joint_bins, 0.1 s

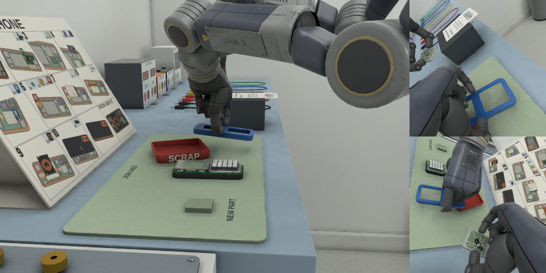R joints 59 50 -58 72 77 -88 -61, 499 -301 104, -8 4 -100, 46 89 0, 19, tips 16 23 107, 17 69 108, 6 45 63, -10 43 56, -22 42 51. L joints -35 42 2 53 32 -78 -60, 455 -172 41, -6 0 -100, 3 100 0, 27, tips 17 -18 107, 16 -77 108, 6 -44 66, -10 -42 59, -22 -41 53. Torso joints 678. Base. Camera 334 584 243, 20 -94 -26, -98 -20 -2

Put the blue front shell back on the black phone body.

128 128 128 128 128 128 128 9 128 128 128 128 128 128 128 128 128 128 128 128 128 128 128 134 121 130 139 129 122 127 34 128 126 128 128 128 128 128 128 127 128 128 127 128 128 127 128 128 128 128
